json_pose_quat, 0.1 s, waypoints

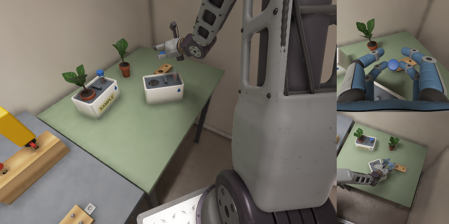R 962 -49 189, 85 28 -45, 32 -95 1, 36, tips 18 -26 147, 18 26 147, -18 21 148, -18 -20 148. Base. Camera 300 163 539, 62 -23 -75, -34 -94 0
{"arm": {"position": [0.962, -0.049, 0.189], "rotation": [0.081, -0.839, -0.138, -0.520], "gripper": 0.036, "thumb": [0.018, -0.026, 0.147], "index": [0.018, 0.026, 0.147], "middle": [-0.018, 0.021, 0.148], "ring": [-0.018, -0.020, 0.148]}, "base": [0.000, 0.000, 0.000]}

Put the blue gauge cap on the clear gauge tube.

{"arm": {"position": [0.886, -0.066, 0.195], "rotation": [0.090, -0.808, -0.134, -0.566], "middle": [-0.018, 0.013, 0.146], "ring": [-0.018, -0.012, 0.146]}}
